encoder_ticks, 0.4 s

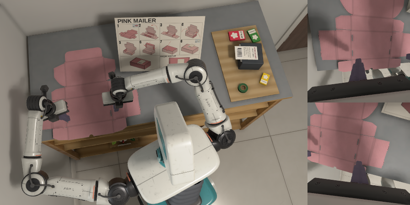R joints 133 -1 -115 86 -42 64 -95, 405 96 87, 4 17 -99, -26 -95 -17, 0. L joints 112 58 -96 88 -70 100 -157, 468 323 88, -4 -16 -99, -17 -97 16, 0. Torso joints 202. Base. Camera -39 131 1373, 28 -15 -95, -47 -88 0
3559,2036,740,3028,1568,2780,970,0,3319,2712,960,3051,1254,3191,257,0,202,0,0,2048

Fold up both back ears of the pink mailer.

3495,2066,671,2931,1542,2854,844,0,3268,2552,928,2774,1175,3160,216,0,202,0,0,2048
